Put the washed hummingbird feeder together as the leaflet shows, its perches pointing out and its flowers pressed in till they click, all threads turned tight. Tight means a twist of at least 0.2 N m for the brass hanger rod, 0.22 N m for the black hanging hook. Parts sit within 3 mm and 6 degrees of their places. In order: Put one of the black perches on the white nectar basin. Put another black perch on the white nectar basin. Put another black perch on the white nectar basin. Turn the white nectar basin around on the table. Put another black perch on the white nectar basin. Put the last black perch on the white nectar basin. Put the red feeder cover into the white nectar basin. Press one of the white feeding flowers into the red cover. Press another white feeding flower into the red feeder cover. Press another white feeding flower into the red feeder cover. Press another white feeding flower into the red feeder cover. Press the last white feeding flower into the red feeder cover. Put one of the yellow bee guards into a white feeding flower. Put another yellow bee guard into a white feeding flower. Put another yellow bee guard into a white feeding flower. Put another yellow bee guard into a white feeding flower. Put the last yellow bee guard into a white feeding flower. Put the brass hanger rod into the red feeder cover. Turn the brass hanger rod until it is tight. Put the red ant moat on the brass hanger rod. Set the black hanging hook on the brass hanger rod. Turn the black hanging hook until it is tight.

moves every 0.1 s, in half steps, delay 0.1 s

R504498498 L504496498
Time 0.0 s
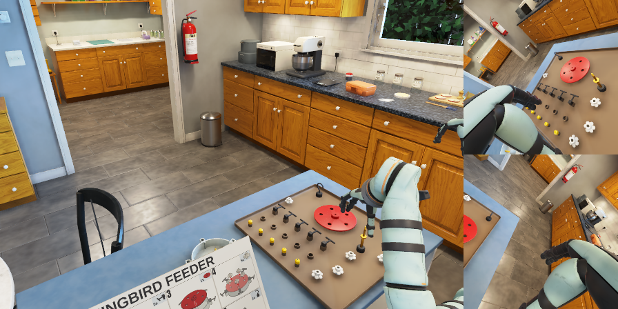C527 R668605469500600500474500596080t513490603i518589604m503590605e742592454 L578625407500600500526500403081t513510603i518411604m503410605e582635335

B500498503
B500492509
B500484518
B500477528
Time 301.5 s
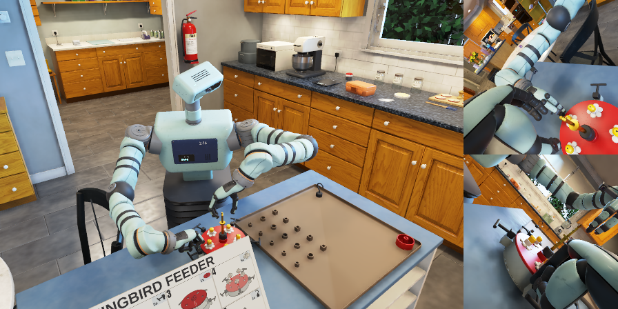C527 R472677439536591522577458549000t518537568i514540605m505537563e405651478 L495646444499600501596500528036t513485604i520436605m505436605e564619502

hold
L498496503500470500500t500499500i500501500m500501500
L498496506500438500500m500500501
L497496510498428499500t500495500i500503500m500502500
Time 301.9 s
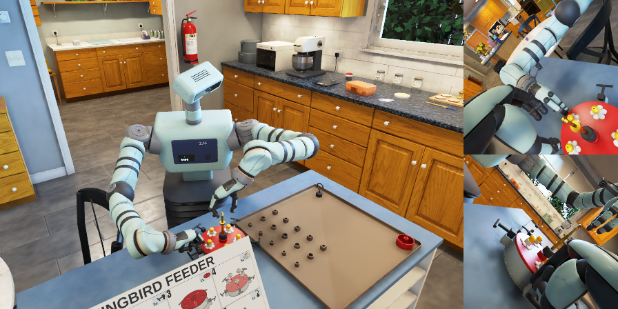C527 R472677439536591522577458549000t518537568i514540605m505537563e405651478 L495646444500600501587500549035t513485604i520437605m505436605e567616505

L496496509498428499500t500498500i500502500
L494496508499428502500t500498500i500501500
L494496508499428502500t500494499i500503499m500504499
L497496508500428500500t500499500i500501500m500501500
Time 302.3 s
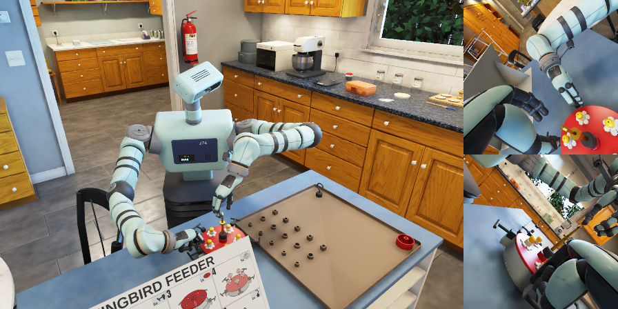C527 R472677439536591522577458549000t518537568i514540605m505537563e405651478 L494645446500600500548500588029t513481604i520439605m505439605e567607508

L497498508500428500500t500496500i500503500m500502500
L494498508500428500500t500502501i500500501m500500501
L496498509502428501500
L496496509500428500500i500499500e441452486
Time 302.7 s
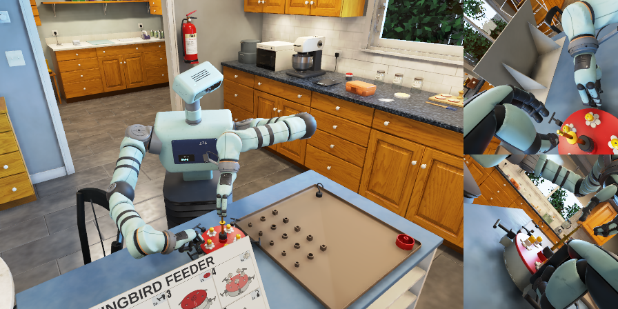C527 R472677439536591522577458549000t518537568i514540605m505537563e405651478 L494646447499600500495500600027t513480605i520441606m506440605e559598506

L494498508501428498500t500501500e431450486
L495498506501428498500
L497500508501428498500
L497504508500432500500
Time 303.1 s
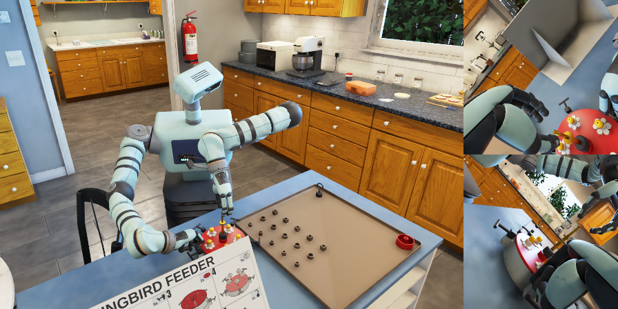C527 R472677439536591522577458549000t518537568i514540605m505537563e405651478 L493646448500600500443500582028t513481605i520440605m506440606e544587504

L496508505500440500500
L498518503501464498500
L500528503
L502532504
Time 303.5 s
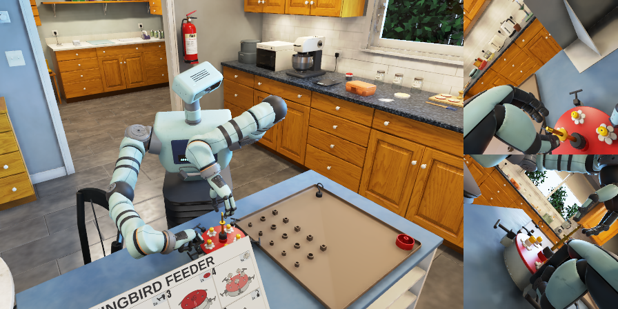C527 R472677439536591522577458549000t518537568i514540605m505537563e405651478 L493651448501600500422500563029t513481605i520440605m506440606e535585502

L500532503
L499532502
L499530504
L499518504
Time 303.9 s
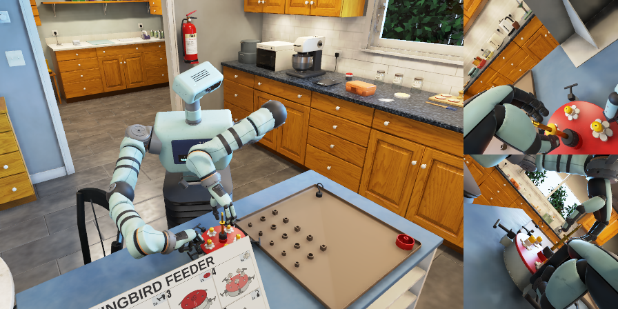C527 R472677439536591522577458549000t518537568i514540605m505537563e405651478 L493658448501600500423500563029t513481605i520440605m506440606e535588500

hold
hold
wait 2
L503496502499498502500
L508498503
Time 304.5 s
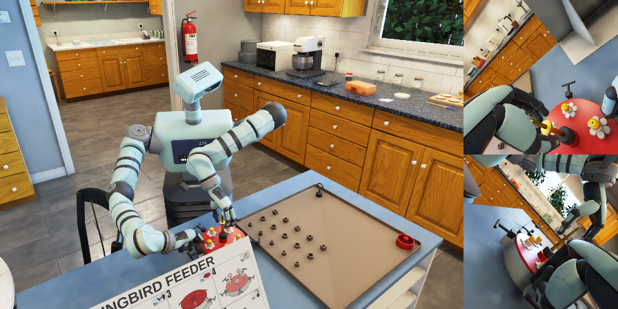C527 R472677439536591522577458549000t518537568i514540605m505537563e405651478 L493659449500600500422500563029t513481605i520440605m506440606e535588500

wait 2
L500496503
hold
Lt500496500i500503500m500504500
Lt500494500i500505500m500506500
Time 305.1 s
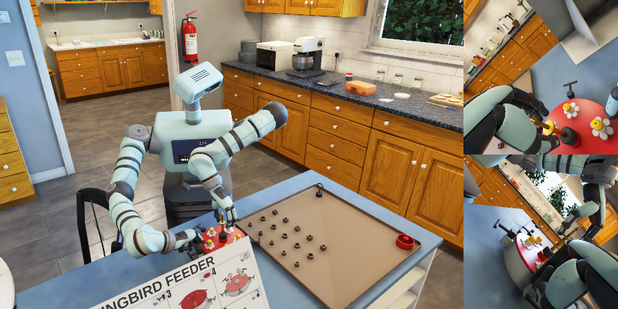C527 R472677439536591522577458549000t518537568i514540605m505537563e405651478 L494659449500600500422500563027t513481605i520441605m506441606e536588500

Lt500494500i500505500m500506500
Lt500499500i500505500m500506500
Li500505500m500506500
Li500505500m500506500
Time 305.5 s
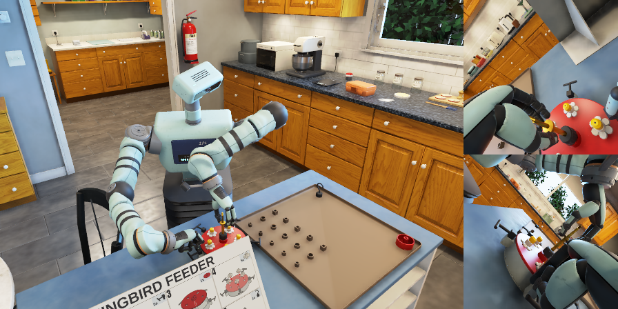C527 R472677439536591522577458549000t518537568i514540605m505537563e405651478 L494659449500600500422500563018t513477605i520446605m506447606e536588500

Li500505500m500506500
Li500505500m500506500
Li500506500m500506500
Lt500494499i500502499m500502498
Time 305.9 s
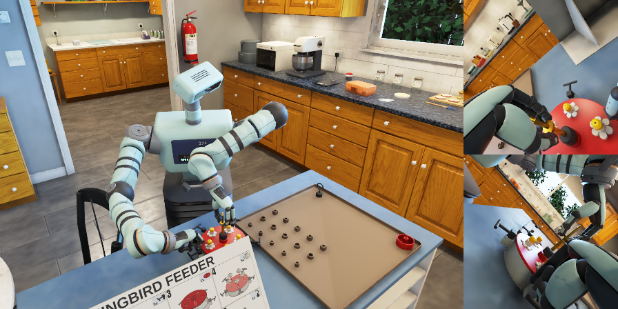C527 R472677439536591522577458549000t518537568i514540605m505537563e405651478 L494659449500600500422500563013t513478605i520451606m506454606e536588500

Lt501489497i499502498m499502497
Lt501485496i499503498m499503497
Li499504498
Li499507498m500504498
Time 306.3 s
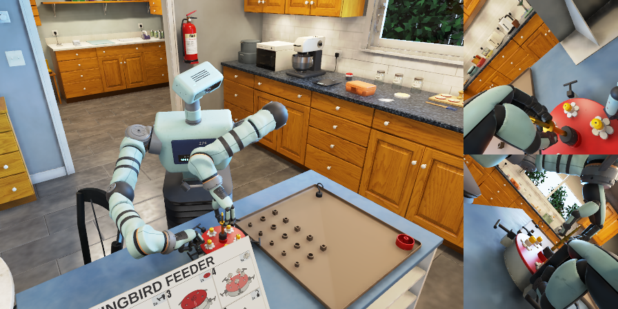C527 R472677439536591522577458549000t518537568i514540605m505537563e405651478 L494659449500600500422500563010t512475604i520451605m505454605e536588500

L499496502500508500500t502489497
L499496502502540501500
L499498502502574501500
L502498501499592502500
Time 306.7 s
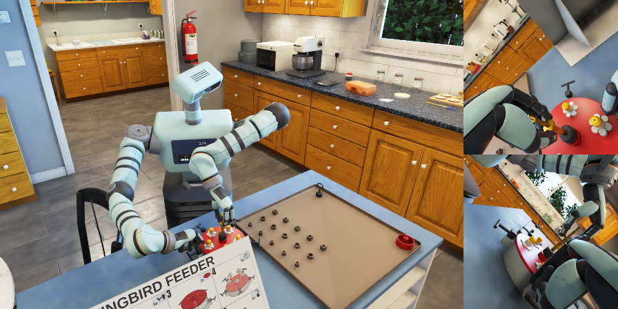C527 R472677439536591522577458549000t518537568i514540605m505537563e405651478 L493659449500600501437499578010t513475604i521450606m505455604e544592501

L500496503499596502500
L500496503500594500500
L499498502500594500500t499490498i497508497m500502500
L499498502499594502500
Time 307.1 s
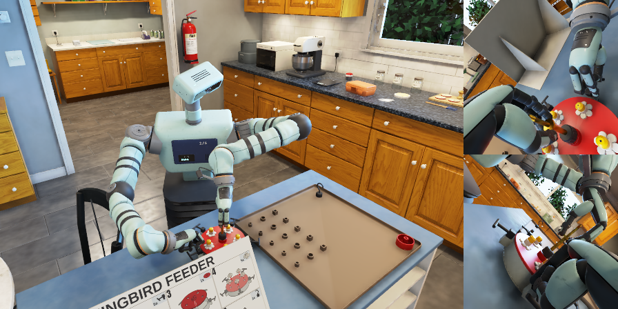C527 R472677439536591522577458549000t518537568i514540605m505537563e405651478 L493659448500600501503499600009t514475604i521450606m505455604e562604505

L498496503499596502500
Ri500501500 L499496502499596502500
L499498502500594503500
L499498502502594501500
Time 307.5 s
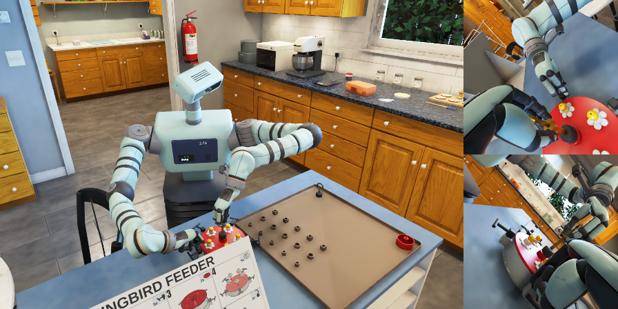C527 R472677439536591522577458549000t518537568i514540604m505537563e405651478 L493659449501600501569499573010t514475605i520450606m505455605e569614507

Ri500499500 L499498502500594500500
Ri500499500 L496498502500596500500
L496498502502596501500
L498498503502596501500
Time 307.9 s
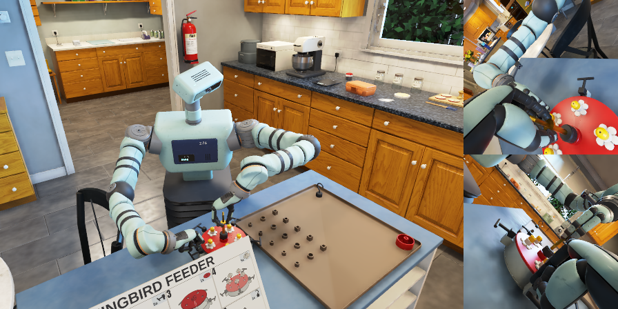C527 R472677439536591522577458549000t518537568i514540605m505537563e405651478 L493659449501600500600498509010t514475605i520450606m505455605e563623500

L498498503502588501500t498490497i499509497
L496498502500554500500
L498498503500520500500
L499496504500504500500
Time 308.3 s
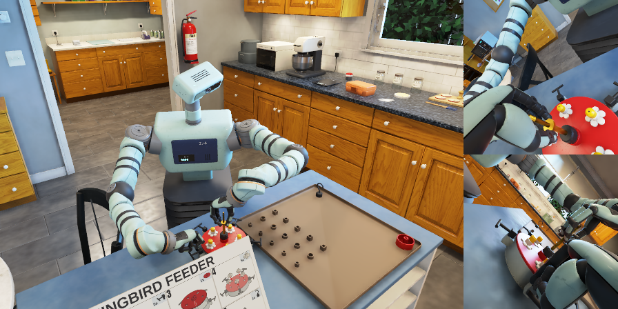C527 R472677439536591522577458549000t518537568i515540604m505537563e405651478 L493659449500600500591500459009t511475604i520451606m505456605e554625495

hold
Lt502492498i499506498m500501499
Lt501498500i500502500m500501500
Lt500501500i500499500m500499500
Lt500501500i500499500m500498500
Lt500502500i500498500m500497500
Lt500502500i500497500m500497500
